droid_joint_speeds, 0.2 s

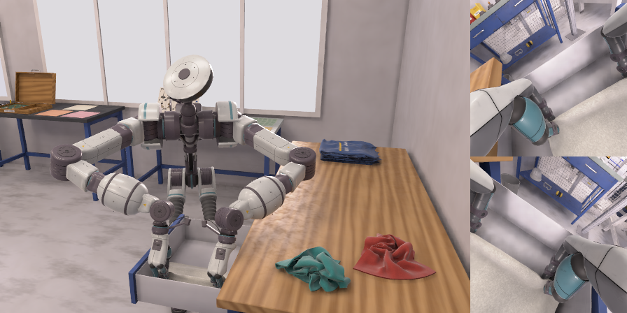R joints 119 40 -108 108 55 -73 100, 711 -112 687, -23 8 -97, 90 -35 -24, 2, tips 15 37 153, 29 58 153, 9 62 155. L joints 112 38 -97 93 64 -58 42, 790 93 686, -23 8 -97, -91 35 24, 1, tips 29 -37 153, 30 -61 154, 5 -55 152. Torso joints 322. Base. Camera 2015 14 1587, -94 11 -31, 11 99 0

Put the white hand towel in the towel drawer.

[-0.01, 0.00, 0.00, -0.01, 0.00, 0.01, -0.01, 1.00, 0.000, 0.000, 0.000, 0.000, 0.000, 0.000, 0.000, 0.000, 0.000, -0.01, -0.01, 0.00, -0.02, 0.00, 0.00, -0.01, 1.00, 0.000, 0.000, 0.000, 0.000, 0.000, 0.000, 0.000, 0.000, 0.000, 0.000, 0.000, 0.000, 0.00]
